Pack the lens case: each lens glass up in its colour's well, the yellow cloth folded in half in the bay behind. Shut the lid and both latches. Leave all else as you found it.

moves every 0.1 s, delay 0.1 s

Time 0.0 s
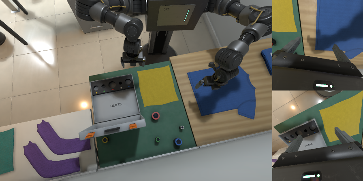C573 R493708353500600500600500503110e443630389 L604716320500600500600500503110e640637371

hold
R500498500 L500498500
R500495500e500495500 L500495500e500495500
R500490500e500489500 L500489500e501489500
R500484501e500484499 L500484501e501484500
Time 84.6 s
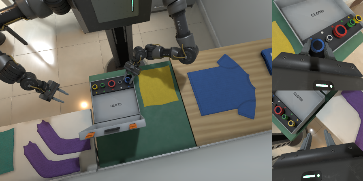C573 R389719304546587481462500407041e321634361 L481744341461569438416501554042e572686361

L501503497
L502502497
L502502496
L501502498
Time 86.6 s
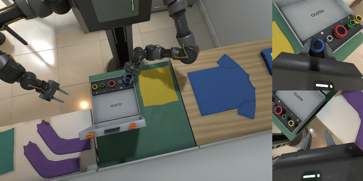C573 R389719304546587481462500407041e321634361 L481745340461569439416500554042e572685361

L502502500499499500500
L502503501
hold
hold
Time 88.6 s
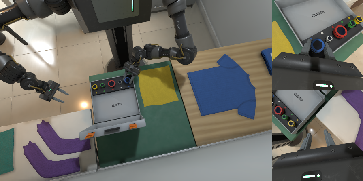C573 R389719304546587481462500407041e321634361 L480745341462568437415501552042e570687361

L495502506
L494502506
L494502507
L496502506501500501500
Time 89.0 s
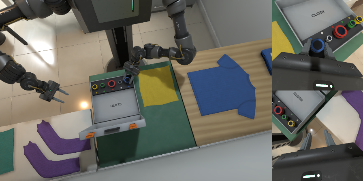C573 R389719304546587481462500407041e321634361 L480745341463568437415502552042e569688362

L498501505501499501500
L500501504501498501500
L502501503501498501500
L502502502501499500500
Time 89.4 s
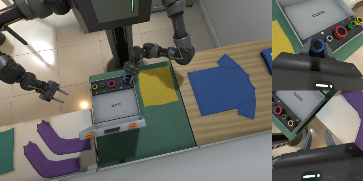C573 R389719304546587481462500407041e321634361 L481745341464568436413501550042e568690363

L503502501
hold
L502502500
hold
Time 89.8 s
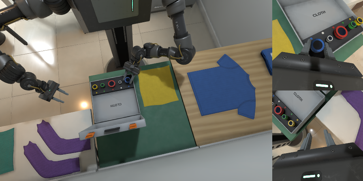C573 R389719304546587481462500407041e321634361 L481745341464568436413500550042e569689363

hold
L502503501
L502503502
L503503503
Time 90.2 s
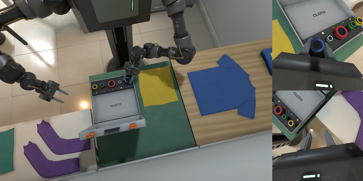C573 R389719304546587481462500407041e321634361 L481745341464568436413500550042e569689363

L504503503
L504503504
L505503505
L506503506
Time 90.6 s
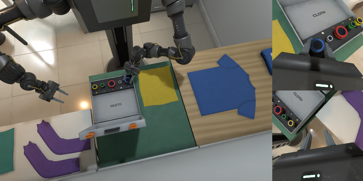C573 R389719304546587481462500407041e321634361 L481745341463567436413500549042e569690363

hold
L505503505
L504503503
L502503502
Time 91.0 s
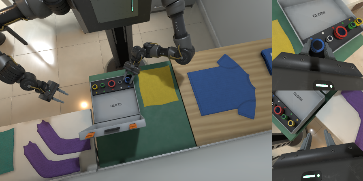C573 R389719304546587481462500407041e321634361 L481745341463567436413500550042e569690363

L501504501
L500503500
L500503499
hold
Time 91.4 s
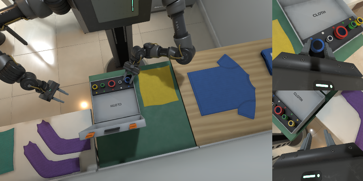C573 R389719304546587481462500407041e321634361 L481745341464568436413500549042e569689363

L500502499
hold
L501503500
L502503500
hold
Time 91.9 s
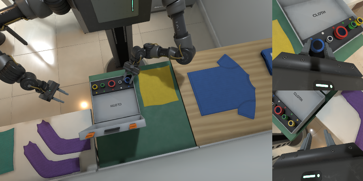C573 R389719304546587481462500407041e321634361 L481745341464568436413500550042e569689363

L504502501
L505503501
L504503500
L505503499
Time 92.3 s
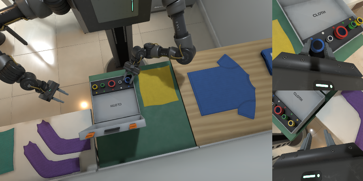C573 R389719304546587481462500407041e321634361 L481745341464568436413500550042e570689363

L506503499
L507503499
L508503498
L509503498
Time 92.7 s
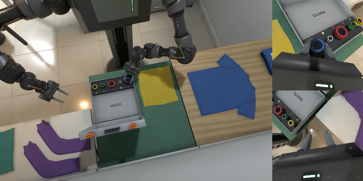C573 R388719304546587481462500407041e321634361 L481745341463568437413499550042e571689363

hold
hold
L502500500500500500500
hold
hold
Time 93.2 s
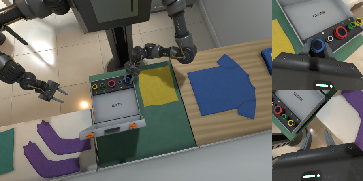C573 R389719304546587481462500407041e321634361 L481744341462567437414498550042e571689363

L502500500
L500500500500500500500
hold
hold
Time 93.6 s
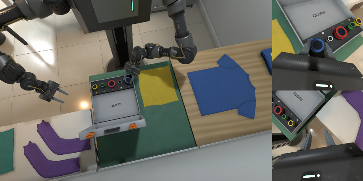C573 R389719304546587481462500407041e321634361 L481744341462567437414498550042e571688363

hold
L500500500500500500510
L500500500500500500508
hold
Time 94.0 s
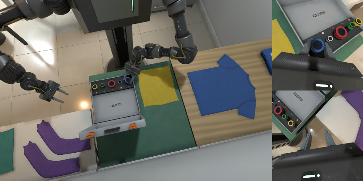C573 R389719304546587481462500407041e321634361 L481744341462567437414498550042e571688363

hold
hold
hold
R507501501500499500494 L504496500500499498500e502501502
R515503503500498501500 L508492499500499497500e505501504
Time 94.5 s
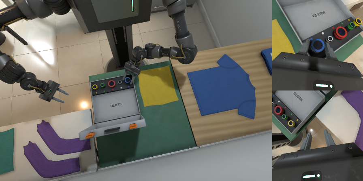C573 R389719304546587481462500407041e321634361 L481744341462567437414498550050e571688363

R529507506501495502500 L507488498e507503506
R543510509501493502500 L505485499500500499486e507501504
R556513511501491503500 L507486499501502499500e514494504
R563514512501490503500 L511489499501504499500e525486504
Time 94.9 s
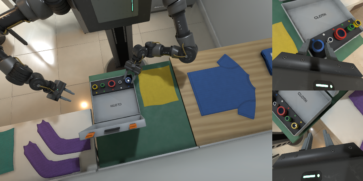C573 R403722307545588486470500405035e327638349 L483739341464569437413500550050e575688365

R566515513501490503500 L520495499502505498500e534472499
R566514513501490503500 L525499502503508498500e535459492
R566514514500490503500 L535502503504512497500e539449492
R565514514500491503500 L545506506505515496500e546452506
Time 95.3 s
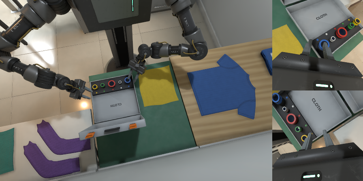C573 R431729313543590494485500401035e348647327 L492737340460571442419501558036e590673364

R564514515500491503500 L554508508506516495500e549457521
R565513516500491503500 L559510509505517495500e550464534
R565513516500492504500 L561511508505518495500e543467536
R565514516500492504500 L560511507505518495500e534467531
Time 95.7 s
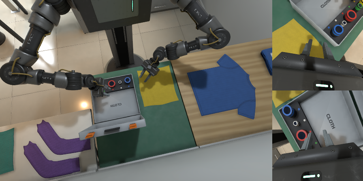C573 R459735320539592499498500400035e377654312 L515740344453577458435502576036e610658377

R565514516500492504500 L561510504505519492500e525470525
R563514517500493504500 L561511501506520488500e516473514
R563514517499494504500 L559511497507520484500e504474496
R562515517499494505500 L556510493508519481500e496479485
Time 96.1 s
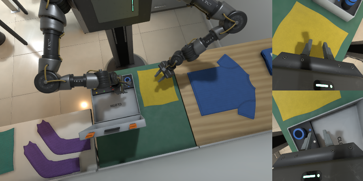C573 R487741327533594503509500400035e411659308 L540745345455586477459503591036e617646383

R556515515499495505500 L546510491507517482500e492489482
R549516513499496504500 L535511491504513484500
R533518509499497502500 L521515495502508489500
R518519506500498501500 L509517497501504494500
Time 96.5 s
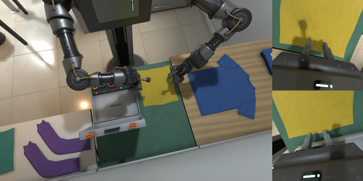C573 R510748334526596504516500401035e437663314 L558749342473596492480502598036e614644377

R506518502 L502516500
R501515500 L500512499
R498509500 L499507500
R499503500
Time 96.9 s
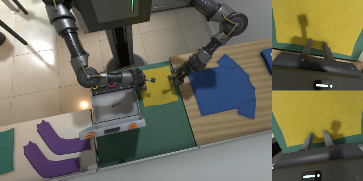C573 R512755335525597505518501402035e439667317 L560756342476597494483502598036e613647376

R500500500
L500500500
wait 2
L499500501
R500501500 L496500501502500501500
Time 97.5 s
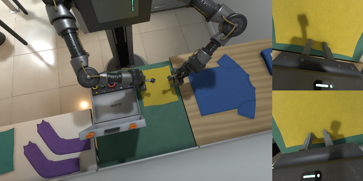C573 R512756335526597505517500402035e439667317 L560756342476597493483502598036e613647376

R500502500 L493500502
R500503500 L494501501502500501500
R499503500500500500495 L498502500501500500495
L500503500500500500500
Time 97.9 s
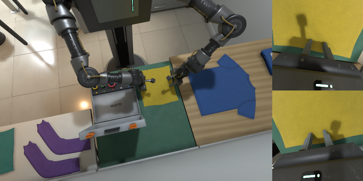C573 R513756335526597505517500402035e439667317 L558756342475597496483499598036e611648374

R499503500500500500490 L500503500500500501490
L500503501500500501500
R500503500500500499495 L500503500500500501494
hold
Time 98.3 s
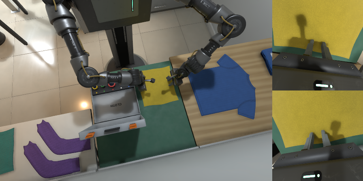C573 R513756335526596505517500401022e439667317 L557756342474596495483500598021e612648375

R500503500500500499494 L501503500500500501494
hold
R500503500500500500494 L501502501500500500495
L501503500500500500500
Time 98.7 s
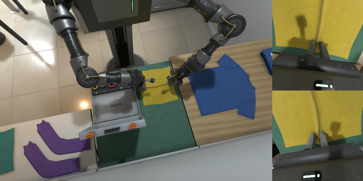C573 R513756335528596504517500402011e438668317 L557756342473596495483500598011e612648375

R500502499501500499497 L501503500500500501497
hold
R499503500500500499495 L501502500500500501495
hold
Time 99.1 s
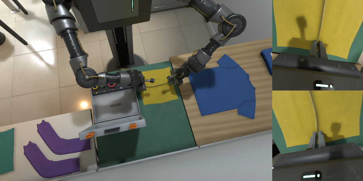C573 R513756335529596505517500402002e437668317 L557756342472596495483500598002e612648376

R499503500 L501503501
hold
hold
hold
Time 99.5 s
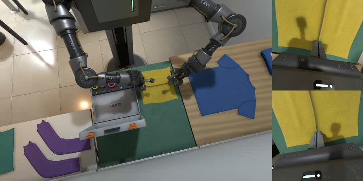C573 R513756335529596505517500402002e437668316 L557756342471596495483500598002e613648376

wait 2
R499497499500500502500 L501498502501499498500
R499490499500500504500 L501491502501499497500
R500478499 L500478501501500497500
R499467500500499502500 L500467500
R498455499 L499455499
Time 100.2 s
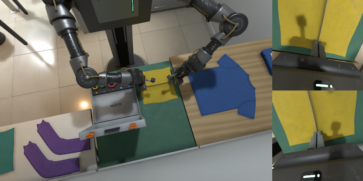C573 R513750334526596505517500402002e439662314 L558750342474597496482500598002e614642376

R497446497499500500500 L498446498500500500500
R495442495499500500500 L496442496499499500500e506461504
R492442492499500500500 L493442493
R486446486498499501500e489448488 L486446487499500499500
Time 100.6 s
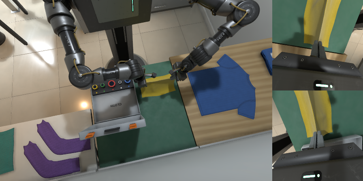C573 R511727333526596504518499402002e437646309 L556727341474596494481501598002e616627378

R478452479497499501500e481449489 L478451480498500499500
R468463471497500500500e465461489 L469462472497500499500
R460475466497500499500e454477490 L461474466496500499500
R455485463497499499500 L455485463496499499500
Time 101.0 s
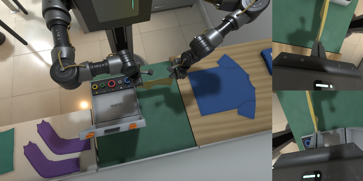C573 R501708323527596499518494402002e423629304 L546708332475596490481505598002e608616367

R452491462496499500500 L452491463496499499500
R451497464496499500500 L451496464496500499500
R451498465496500500500 L451498465496500500500
R450499466496500500500 L450500466496499500500
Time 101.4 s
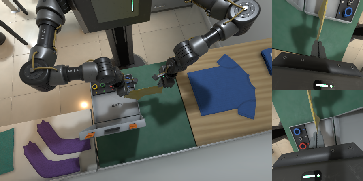C573 R481705307528596495520489403002e400627303 L526705316477596486481510598002e590615351

R449501466496500500500 L449501466496499499500
R449504466497500500500 L449503467496500499500
R450506466497500500500 L450507467496500499500e448505477
R454511468496500500500 L454512468496500500500
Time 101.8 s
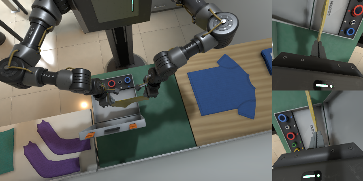C573 R459706292528595490520484403002e379628308 L505705301478596481480515597002e568617339

R460515472496500499500 L460516471496500500500
R469519477 L470520477496499500500
R480521483498500500500 L481522483
R491518490 L492519490
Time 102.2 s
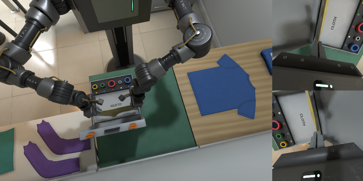C573 R444713280530595487520480404002e369633312 L489712290478595476480519596002e553624334

R498513495 L499514495
R500506498 L501508498
R500501500
hold
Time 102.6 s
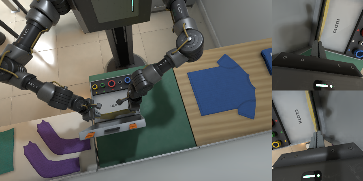C573 R443717278529595486520480404002e369635312 L488717288478595476480520596002e551627333

hold
R500500500
hold
hold
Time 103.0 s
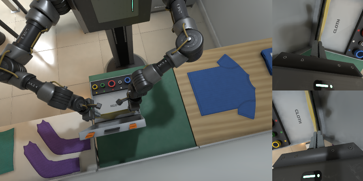C573 R443717278529595486520480404002e369635312 L488717288478595476480520596002e551627333

hold
hold
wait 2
R500504502 L500505503
R499509505 L500510506
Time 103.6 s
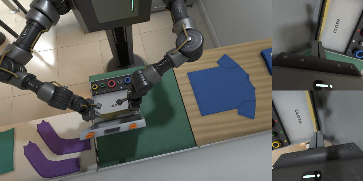C573 R443718278529595486520479404002e369636312 L488717288478595476480520596002e551627333

R497517512501500500500 L498517512501500500500
R496523518503500501500 L497522518503500500500
R495526523504500501500 L496525523504500500500
R495526526504500501500 L495526526504500501500
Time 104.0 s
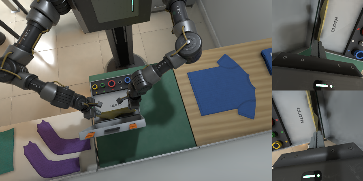C573 R441726284529595489520482404002e367641313 L486725293478595478480517596002e551633333

R495525527504500501500 L495526527504500501500
R495524527505500501500 L496525528505500501500
R495524527505500501500 L495524527505500501500
R494525529505500501500 L495525528505500501500
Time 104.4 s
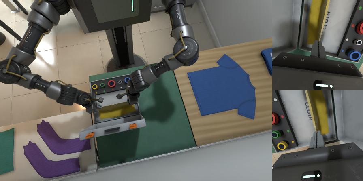C573 R439736295527596495520489403002e366648315 L484736305476596485479510597002e551642334

R494525529505500501500 L495525529505501500500
R495524527505500501500 L495523528505501500500
R495522525504500501500 L495522526504500501500
R496519522503500501500 L497519522504499501500
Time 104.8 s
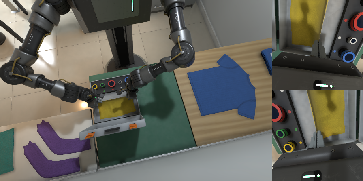C573 R437747307526597502520497402002e364654318 L482747317476597492480503598002e551650336

R497514517503500500500 L498514516
R498509511502500500522 L498509510502500500522
R498505505 L499505505
L500501502
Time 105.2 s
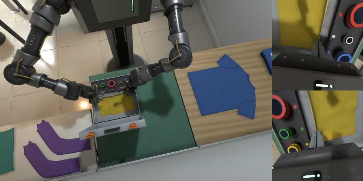C573 R435753314525597505520500402012e364658319 L480753323475597495479500598002e550654337

hold
hold
L500500500
hold
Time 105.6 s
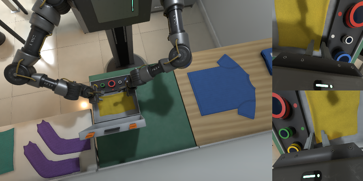C573 R435753314525597505520500402024e364658319 L480753323475597495479499598024e550654337

hold
R500493500 L500497500
R500485500500500500476 L500493500
R500476500 L500487500
R500470499 L500481500500500500476
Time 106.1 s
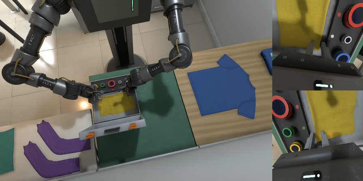C573 R435747314525597505520500402007e363654319 L480750323475597495479499598024e551652336

R497468489501500498500 L501473500500500501500e505479496
R493469477502501495500 L501467500
R489470463502502492500 L500462496499501504500
R485471453502502490500 L500460493499502507500
